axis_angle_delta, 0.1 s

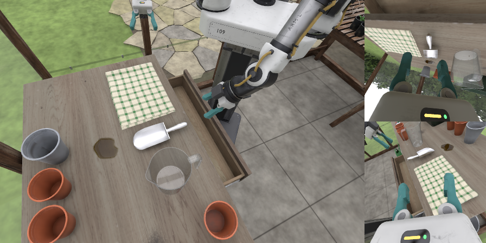R 224 -399 1113, 79 41 -46, 48 -88 4, 72. L 432 -64 1039, 12 -54 -83, 91 39 -13, 53. Camera 801 -39 1511, -50 -15 -85, -36 93 5

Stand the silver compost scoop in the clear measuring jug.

right position: 0.0 0.0 0.0; rotation: -0.34 -0.85 0.41 0.1
left position: 1.4 -3.1 -3.2; rotation: 0.43 0.02 0.90 10.5; gripper: 5.0
